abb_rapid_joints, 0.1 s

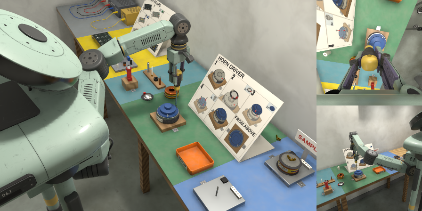R joints -60 111 78 78 71 105 71, 754 167 232, 1 0 -100, -100 6 -1, 31. Torso joints 619. Base. Camera -5 -594 924, 51 60 -62, 76 -65 0
MoveAbsJ [-60.0,111.1,78.3,78.4,71.4,104.7,70.6], vmax, fine, tool0;
g_MoveTo 30.6;
Set_torso [619.0];
Set_base [0.0,0.0,0.0];

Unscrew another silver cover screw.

MoveAbsJ [-60.2,114.0,81.9,77.8,67.7,102.3,42.4], vmax, fine, tool0;
g_MoveTo 0.0;
Set_torso [617.8];
